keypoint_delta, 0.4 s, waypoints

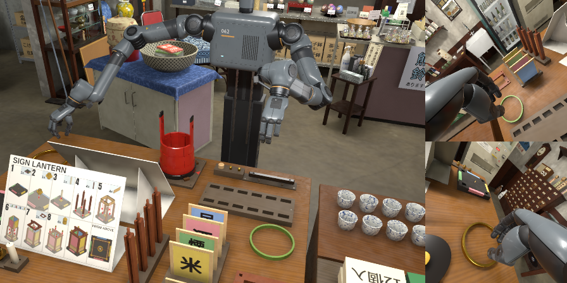R -638 809 1373, -9 99 -5, -78 -10 -62, 20, tips 17 28 123, 25 65 125, 6 65 125, -13 40 67. L 200 589 1021, 0 100 1, 29 -1 96, 16, tips 17 -30 123, 25 -63 125, 6 -63 125, -13 -40 66. Base. Camera 938, 2 51 86, 100 -4 0

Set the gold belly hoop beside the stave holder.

R496580513500500492505501500t500500500i500500500r500500500 L501566499t500500500i500500500m500499500r500500500
